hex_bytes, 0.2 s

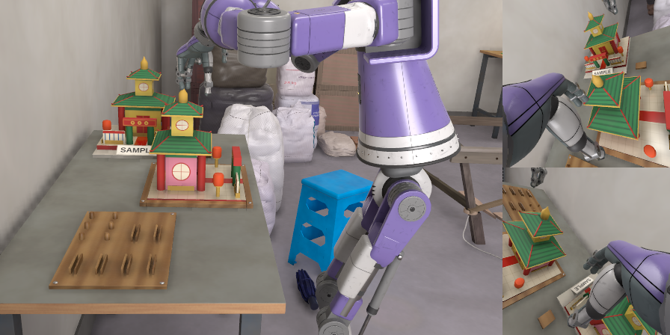R -113 238 1686, -1 100 0, -83 0 -56, 80, tips 15 -1 125, 24 95 126, 7 95 125, -10 41 66. L -125 257 1315, 0 100 -1, 68 0 -74, 80, tips 15 1 125, 24 -94 126, 7 -95 125, -10 -40 66. Base. Camera 1346, 2 33 94, 100 -5 0

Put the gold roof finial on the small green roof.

80080080080080080029B800800800800800800800800800800800800731A0289D8137F58A62A2800800800800800800800800800800800800800800800
